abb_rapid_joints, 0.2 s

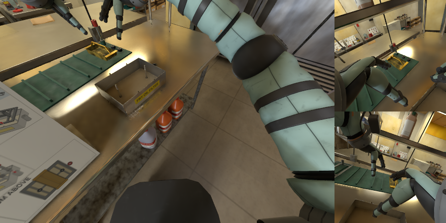R joints 106 24 -48 60 107 -69 48, 609 142 1142, -14 51 -85, 80 56 20, 81, tips 13 -10 103, 20 89 104, 6 90 105. L joints 150 69 -133 91 112 -56 109, 646 260 1130, 27 -35 -90, -78 -62 0, 81, tips 13 11 103, 19 -86 105, 6 -89 105. Torso joints 181. Base. Camera 182 -5 1285, 56 -5 -83, -6 -100 1
T_ROB_R: MoveAbsJ [106.5,24.2,-48.5,60.0,106.9,-68.7,48.2], vmax, fine, tool0;
T_ROB_R: g_MoveTo 80.6;
T_ROB_R: Set_thumb [12.6,-10.4,103.2];
T_ROB_R: Set_index [20.1,89.0,104.3];
T_ROB_R: Set_middle [5.6,90.0,104.8];
T_ROB_L: MoveAbsJ [149.7,68.8,-132.6,90.8,112.0,-56.1,108.6], vmax, fine, tool0;
T_ROB_L: g_MoveTo 80.6;
T_ROB_L: Set_thumb [12.6,11.0,103.1];
T_ROB_L: Set_index [19.5,-85.8,105.4];
T_ROB_L: Set_middle [5.8,-89.3,105.0];
Set_torso [180.7];
Set_base [0.0,0.0,0.0];

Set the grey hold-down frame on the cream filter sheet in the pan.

T_ROB_R: MoveAbsJ [106.4,24.4,-48.5,60.5,106.8,-68.7,48.6], vmax, fine, tool0;
T_ROB_R: Set_thumb [12.6,-9.7,103.5];
T_ROB_R: Set_index [20.3,88.7,103.9];
T_ROB_R: Set_middle [5.6,90.1,104.8];
T_ROB_L: MoveAbsJ [150.0,68.9,-132.6,91.0,111.9,-56.2,108.8], vmax, fine, tool0;
T_ROB_L: Set_thumb [12.2,10.3,103.2];
T_ROB_L: Set_index [19.7,-89.2,103.9];
T_ROB_L: Set_middle [5.0,-89.9,105.3];
Set_base [7.4,9.6,5.9];
